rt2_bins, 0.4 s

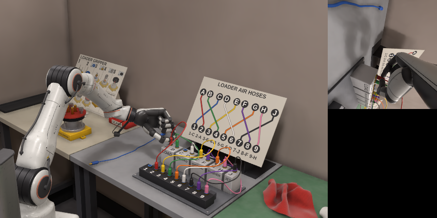R 652 -334 111, -42 -81 -40, 89 -45 -1, 0, tips 24 53 154, 26 79 156, 9 64 89, -15 62 79, -32 59 72. Base. Camera -938 -658 890, 91 21 -36, 23 -97 2

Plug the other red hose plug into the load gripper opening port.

0 128 128 126 128 128 128 255 127 125 130 128 131 130 128 128 128 128 128 128 128 128 128 128 128 128
